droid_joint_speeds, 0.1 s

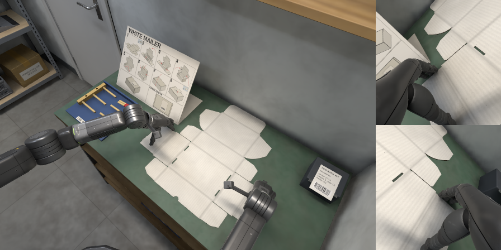R joints 79 33 -65 38 72 -57 -4, 701 -367 18, -7 -1 -100, 99 10 -7, 96, tips 15 -12 123, 21 106 124, 4 107 125, -13 107 122, -28 104 102. L joints 74 8 -59 47 41 -66 29, 699 78 18, -6 1 -100, -99 10 6, 96, tips 15 12 123, 21 -106 124, 4 -107 125, -13 -107 122, -28 -104 102. Torso joints 267. Base. Camera 332 -366 862, 46 38 -81, 64 -77 0

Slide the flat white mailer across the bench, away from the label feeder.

[-0.20, 0.45, -0.02, 0.90, -0.15, -0.08, 0.51, 0.00, 0.000, 0.000, 0.000, 0.000, 0.000, 0.000, 0.000, 0.000, 0.000, 0.000, 0.000, 0.000, 0.000, 0.000, 0.000, -0.22, 0.32, 0.00, 0.84, -0.11, -0.37, 0.38, 0.00, 0.000, 0.000, 0.000, 0.000, 0.000, 0.000, 0.000, 0.000, 0.000, 0.000, 0.000, 0.000, 0.000, 0.000, 0.000, 0.000, 0.000, 0.000, 0.00]
